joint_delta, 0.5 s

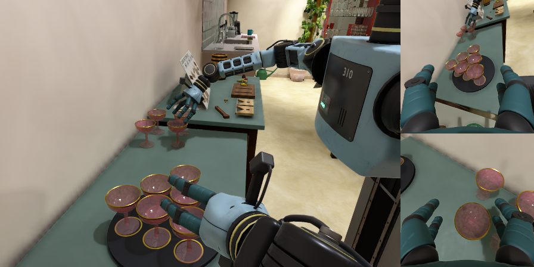R joints 44 85 -60 85 125 -39 35, 537 -458 153, 60 38 -70, 53 -85 0, 97, tips 19 -57 131, 19 56 131, -19 57 131, -19 -56 131. L joints -14 37 34 126 -73 87 -166, 378 244 275, 32 -86 -40, -91 -17 -38, 112, tips 19 66 131, 19 -66 131, -19 -66 131, -19 66 131. Torso joints 692. Base. Camera 377 568 544, 6 -90 -42, -100 -7 2

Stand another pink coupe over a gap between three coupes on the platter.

R492495499479508512492500t500500500i500500500m500499500r500501500 B500500500
